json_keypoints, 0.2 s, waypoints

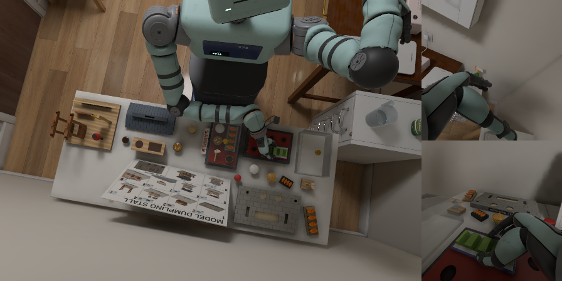R 384 225 41, 5 65 -75, 100 -8 0, 22, tips 14 16 104, 14 63 106, 5 37 54. L 109 422 494, 92 10 -38, 25 -89 38, 81, tips 13 10 103, 18 -89 104, 3 -90 105. Base. Camera 528 -23 1184, -14 -1 -99, -11 99 0
{"right": {"points": [377.6, 146.1, 131.7, 363.2, 226.3, 41.2, 404.6, 223.1, 41.3], "thumb": [13.6, 15.9, 104.4], "index": [13.7, 62.7, 105.6], "middle": [5.1, 37.3, 53.7]}, "left": {"points": [-1.4, 410.2, 540.2, 121.5, 377.0, 513.3, 96.1, 466.6, 475.2], "thumb": [12.7, 10.3, 103.3], "index": [17.8, -89.0, 104.3], "middle": [3.4, -89.5, 105.3]}, "base": [0.0, 0.0, 0.000]}

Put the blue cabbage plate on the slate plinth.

{"right": {"points": [377.6, 146.6, 131.3, 359.9, 227.0, 40.8, 407.9, 223.3, 40.9], "thumb": [12.6, 10.4, 104.4], "index": [12.6, 68.3, 105.6], "middle": [5.1, 37.7, 60.4]}, "left": {"points": [-1.4, 410.4, 540.1, 121.5, 377.3, 513.2, 96.1, 466.9, 475.2], "thumb": [12.7, 10.2, 103.3], "middle": [3.4, -89.4, 105.3]}, "base": [0.0, 0.1, 0.000]}
